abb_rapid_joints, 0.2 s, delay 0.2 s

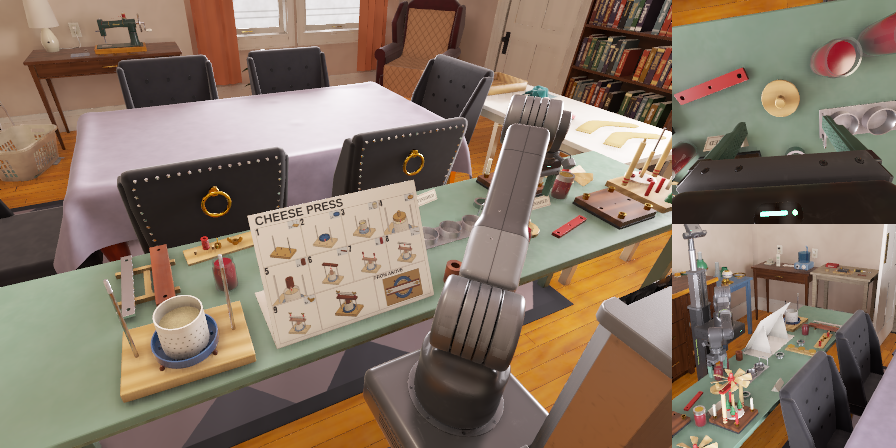R joints 51 71 28 0 82 -48, 478 -613 128, 0 1 -100, 4 100 1, 108. Torso joints 466. Base. Camera -232 375 731, 75 -35 -56, -42 -91 1
MoveAbsJ [50.6,70.7,27.7,0.1,81.9,-48.2], vmax, fine, tool0;
g_MoveTo 108.3;
Set_torso [465.9];
Set_base [0.0,0.0,0.0];

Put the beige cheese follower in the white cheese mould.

MoveAbsJ [51.4,73.5,29.6,-0.1,77.1,-48.9], vmax, fine, tool0;
Set_base [0.0,0.2,0.0];
